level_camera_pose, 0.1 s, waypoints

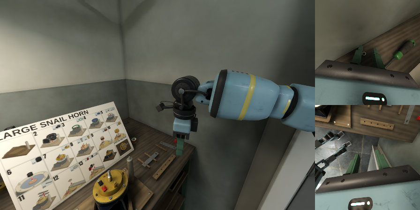R 82 274 323, -1 100 0, 29 0 96, 46. L -616 415 454, -11 70 71, 99 1 15, 28. Base. Camera 466, 0 34 94, 100 0 0
R520569331499600500529500596046 L346604364489570571599501515028 B500500500

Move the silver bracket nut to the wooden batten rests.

R520568331 L345611364486571569598501519029
